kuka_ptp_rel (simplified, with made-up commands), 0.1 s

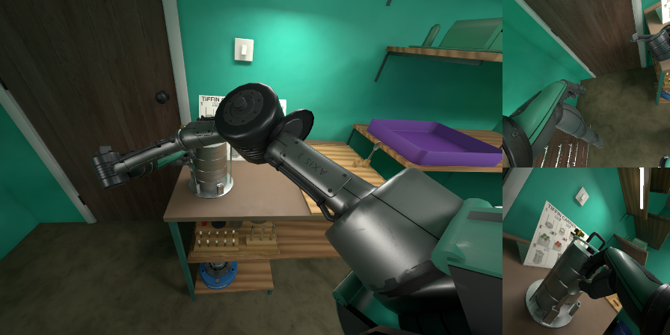R joints 110 3 -129 66 56 -109 127, 635 -183 167, 24 -60 -76, 27 -71 65, 9, tips 14 35 124, 24 60 125, 6 59 126, -10 42 58, -22 40 53. L joints 72 55 -25 122 66 -111 43, 458 244 330, 0 0 -100, -100 0 0, 96, tips 15 12 123, 21 -106 124, 4 -106 125, -13 -107 122, -28 -104 102. Torso joints 232. Base. Head -35 29. Camera 136 -52 499, 64 -50 -58, -57 -82 8

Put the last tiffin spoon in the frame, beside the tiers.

R: PTP_REL {A1 0.98, A2 -0.09, A3 0.74, A4 0.49, A5 0.21, A6 -0.85, A7 -0.65}
R: GRIP(10.9)
